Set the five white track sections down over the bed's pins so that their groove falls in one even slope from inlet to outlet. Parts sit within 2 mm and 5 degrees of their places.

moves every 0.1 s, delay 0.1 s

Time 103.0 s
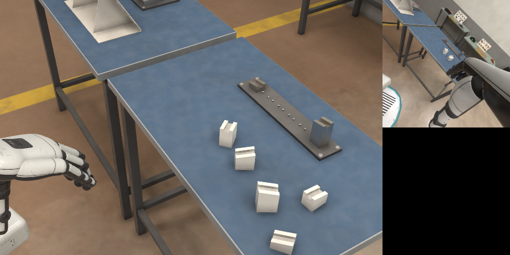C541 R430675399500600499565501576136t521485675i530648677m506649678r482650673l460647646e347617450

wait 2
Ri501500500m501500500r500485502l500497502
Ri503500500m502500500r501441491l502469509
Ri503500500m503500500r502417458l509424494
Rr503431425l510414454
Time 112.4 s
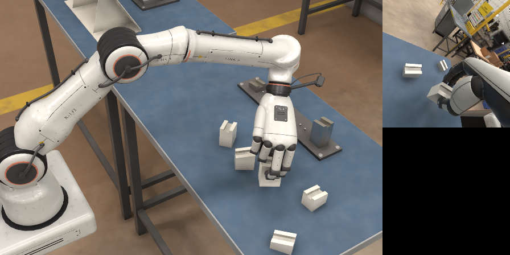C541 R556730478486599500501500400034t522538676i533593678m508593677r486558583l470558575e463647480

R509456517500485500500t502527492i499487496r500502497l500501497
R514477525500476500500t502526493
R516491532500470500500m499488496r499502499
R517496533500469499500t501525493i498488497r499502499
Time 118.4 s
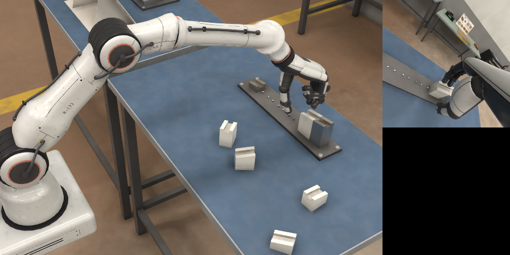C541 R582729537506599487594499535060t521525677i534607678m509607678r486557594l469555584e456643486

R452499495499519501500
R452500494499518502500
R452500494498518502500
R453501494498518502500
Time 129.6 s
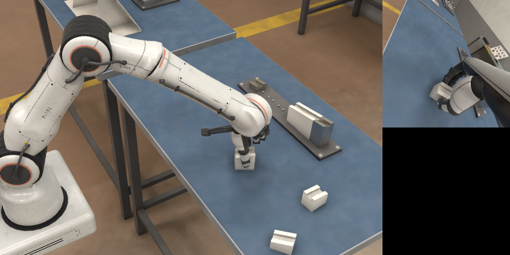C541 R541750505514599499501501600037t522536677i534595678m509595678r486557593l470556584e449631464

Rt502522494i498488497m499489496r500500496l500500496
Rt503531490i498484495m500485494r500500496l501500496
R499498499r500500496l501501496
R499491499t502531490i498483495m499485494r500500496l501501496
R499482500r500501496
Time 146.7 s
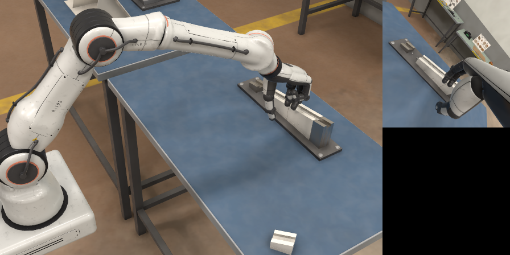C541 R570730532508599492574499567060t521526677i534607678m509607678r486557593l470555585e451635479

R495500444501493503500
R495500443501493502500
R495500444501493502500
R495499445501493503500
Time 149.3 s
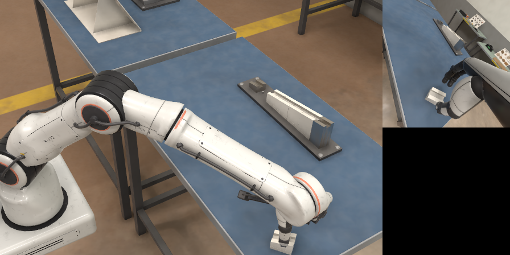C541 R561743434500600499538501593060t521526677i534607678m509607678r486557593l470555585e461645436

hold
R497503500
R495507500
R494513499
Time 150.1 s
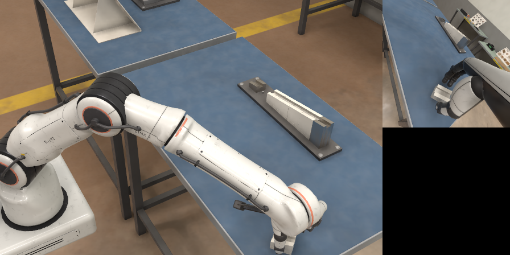C541 R559751434500600499538501593060t521526677i534607678m509607678r486557593l470555585e462646435

R499504501t500512500i500488500m500488500
R499501501500500499500t500512500i500488500m500488500
Rt500503499i500498499m500498499
Rt501512497i499496499m500497498r500501498l500501497
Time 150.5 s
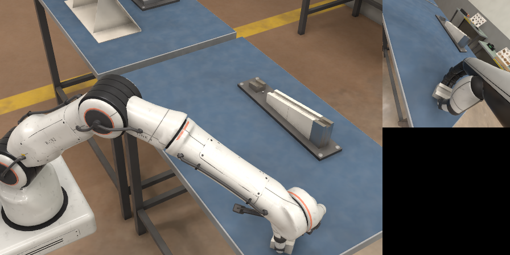C541 R559753434500600499538500593037t522536677i534595678m509595678r486557593l470555585e462647435

Rt502524493i498490497m499491496r500500496l501500496
Rt503529491i498485496m499486495r500500496l501501496
Rr500500496l501501496
R499497500t502529491i498482495m500484495r500501496l501501496
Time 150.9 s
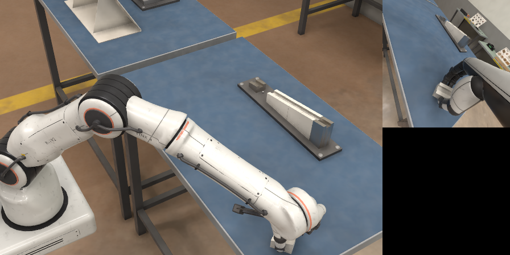C541 R559753434501600499538500593034t522540676i533595678m509595677r486557589l470556580e462647435

R499491501r500501496
R498482503r500501496l500501497
R499471512500501500500i498484496r500501496l500501497
R499464523500503500500
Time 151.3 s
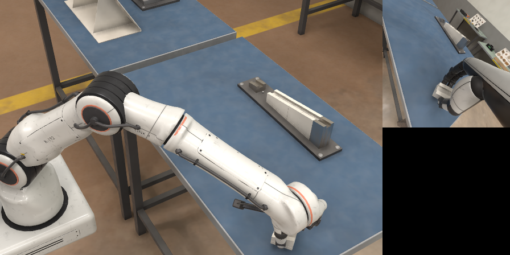C541 R559748435501600499538500592034t522539676i533594678m509594678r486558584l470558576e461646436

R500466535500504500500t502528492i498485496m499486495r500501497l500501497
R500473544500505500500t502527492r499502498
R500483550500506501500t502526492i499486496m499487495r499502498l500501498
R500488553501506500500t502525493
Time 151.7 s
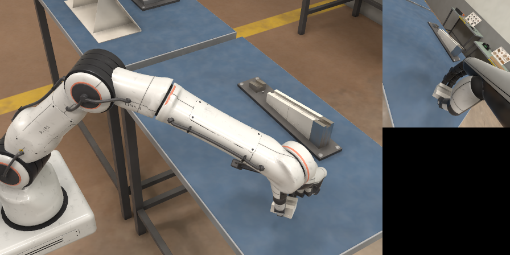C541 R560736451500600499545501590034t521539676i533594678m509594678r486559581l469559573e455638443

R500493553500506499500t502524493i499487496m499488495r500502499
R501496553500507499500
R501497554501507500500m499488496
R500498553501506499500
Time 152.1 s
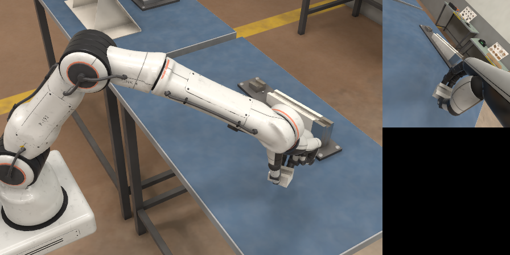C541 R561733475500600499553501584034t521539676i534594678m509594677r486561580l469559572e451633453

R500499554500506499500t502525493
R500499554500506499500
R501498554501507499500
R501498553501507499500
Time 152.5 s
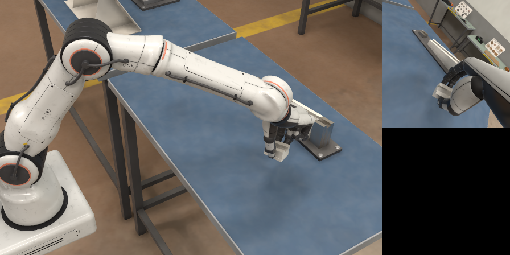C541 R562733499499600499561502579034t521539676i534594678m509594678r486561580l469559572e449632462

R501498554501506499500
R501499554501506499500
R501499552500506498500
R501499553500506498500
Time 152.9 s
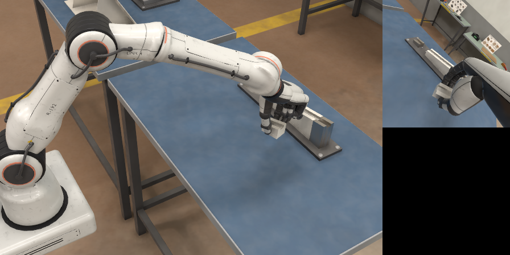C541 R563733523499600499569501572034t521539676i534594678m509594678r486561580l469559572e449633470

R502499554501507499500
R502499553501507499500
R501499553500506499500
R501499554500506499500
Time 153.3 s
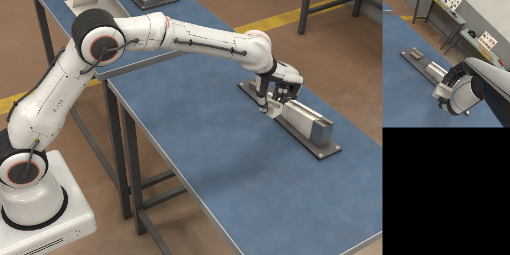C541 R564733546499600499576501565034t521539676i534594678m509594678r486561580l469559572e451636480

R502500554500506499500
R502502553501506499500
R502504552501506499500
R502507549500506498500
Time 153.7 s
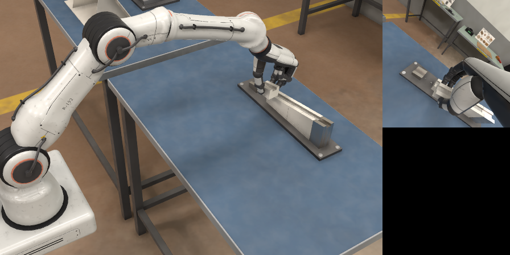C541 R564734570499600499582501557034t521539676i534594678m509594678r486561580l469559572e455644492

R501510542500505498500
R501513532501504499500
R501513519501503499500
R501512508
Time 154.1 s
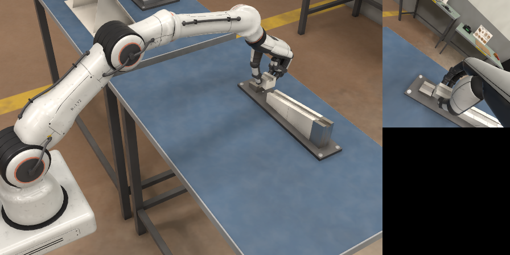C541 R565739588499600499586501551034t521539676i534594678m509594678r486561580l469559572e458656504

hold
R500501498
hold
hold
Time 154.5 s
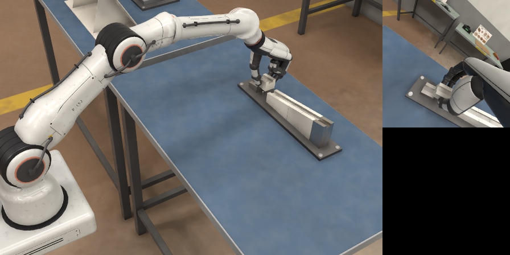C541 R565742589500600499586500551034t521539676i534594678m509594678r486561580l469559572e458658505

hold
hold
R500498498
R501498497
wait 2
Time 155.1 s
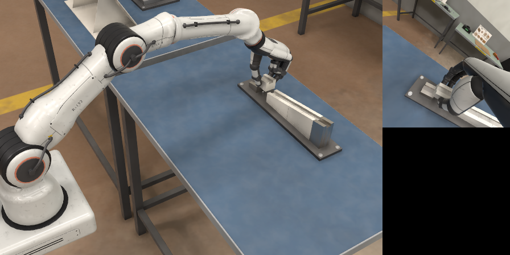C541 R566742589500600499586500551034t521539676i534594678m509594678r486561580l469559572e458658505

hold
R500499496
R501500494500500499500
R501500494
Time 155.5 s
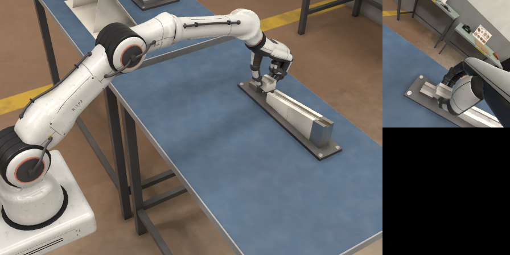C541 R566742588500600499586500551034t521539676i534594678m509594678r486561580l469559572e459658505

R500500495
R500501496499500499500
R500502498
R499503499500500500500
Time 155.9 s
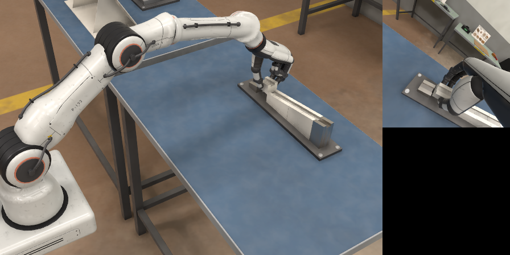C541 R567743586502600499586499551034t521539676i534594678m509594678r486561580l469559572e458657504

R499505499
R499506499
R499507499
R499506499
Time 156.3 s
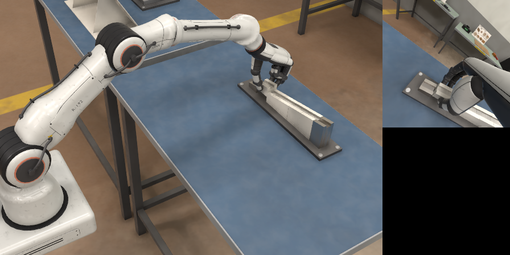C541 R566746586501600499586499551034t521539676i534594678m509594678r486561580l469559572e459658504

R500506499
R500505499
R499505499t502522494i498488497m500489496
R499504499t502518495i498490497m500491496
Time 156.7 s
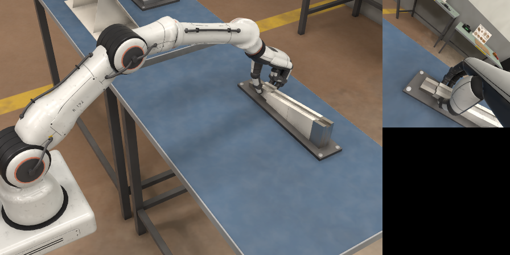C541 R567749586501600499586499551034t521539676i534594678m509594678r486561580l469559572e459659505

R499505499t502516496i498491498m500492497
Rt501514497i499492498m500493498
R499500499
Rt501514497
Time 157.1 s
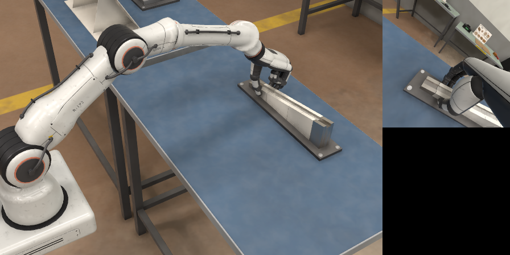C541 R566750586501600499586499551035t522538676i533594678m509594677r486561580l469559572e459659505

hold
Rt501510498i499494499m500495499
R500499499t500503499i500498499m500498499
R501498499t500499500i500501500m500501500
Rt500499500
R500498499t500499500i500502500m500502500
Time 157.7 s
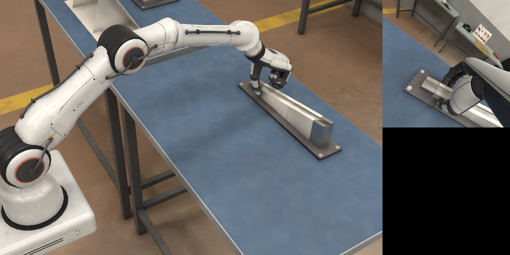C541 R567750586501600499586499551036t521537676i533595678m509595678r486561580l469559572e460660505

Rt500498500i500503500m500503500
Rt500495500i500506500m500506500r500499502l500499502
Rt500490500i500510500m500510500r500500505
Rt500492500r500499506l501497507
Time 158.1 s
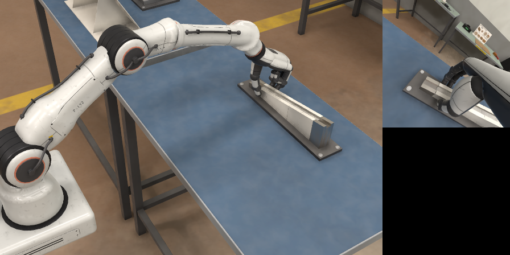C541 R567750586501600499586499551044t521534676i534599678m509599678r486561580l469559573e460660505

R499496499r500499504l501499505
R499491499r500495506l502497505
R499481499r500497506l501498504
R499471499r500499506l501498504
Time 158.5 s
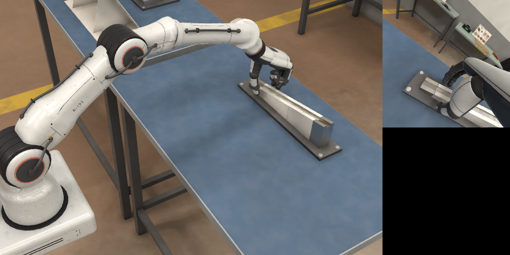C541 R567748587502600499586499551060t521526676i534607678m510607678r486557588l470555580e459659505

R497461497r500500503
R492456493r500500502l500501502
R485459487
R475468480l500501501
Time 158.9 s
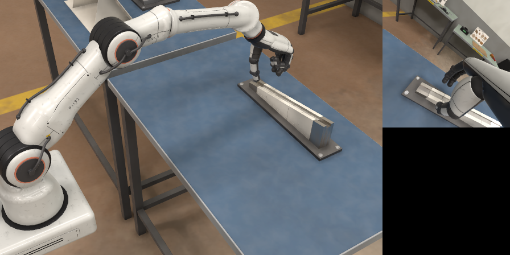C541 R565731585502600499586499551060t521526676i534607678m510607678r486557593l470555584e456653503

R468479476
R465488474
R467494475
R473497478
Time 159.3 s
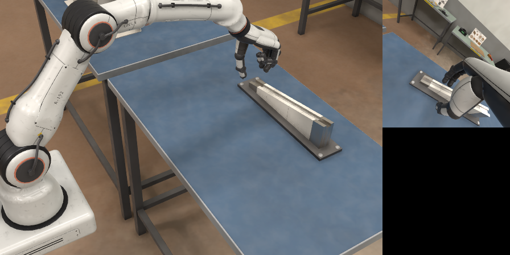C541 R551723575503600500586498551060t521526676i534607678m510607678r486557593l470555584e444637494

R480498484
R486499489
R492499493
hold
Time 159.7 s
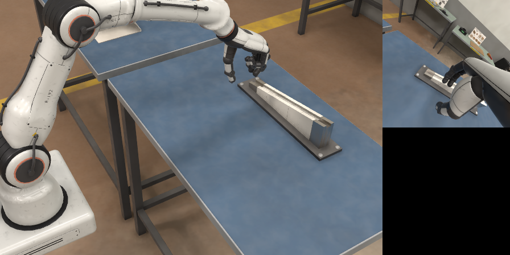C541 R543722569502600499586498551060t521526676i534607678m510607678r486557593l470555584e436630488

hold
R499499499
hold
hold
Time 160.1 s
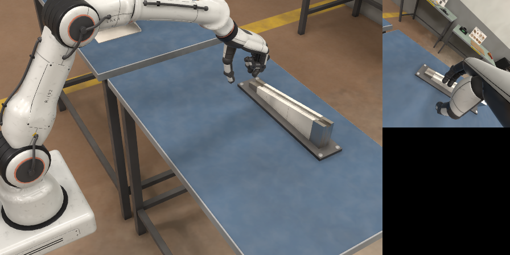C541 R543722568502600499586499551060t521526676i534607678m510607678r486557593l470555584e436629487

hold
hold
hold
hold
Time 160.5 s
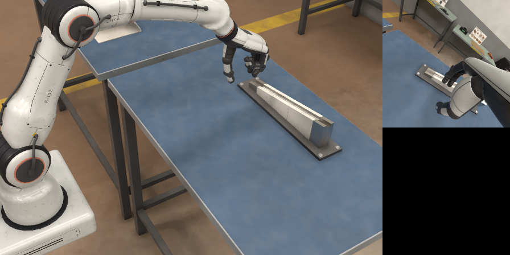C541 R543722568501600499586499551060t521526676i534607678m510607678r486557593l470555584e436629487

hold
hold
hold
hold
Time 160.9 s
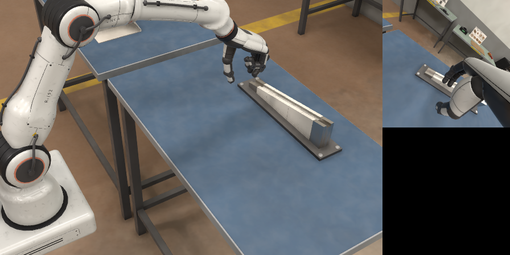C541 R543722568501600499586499551060t521526676i534607678m510607678r486557593l470555584e436629487

done
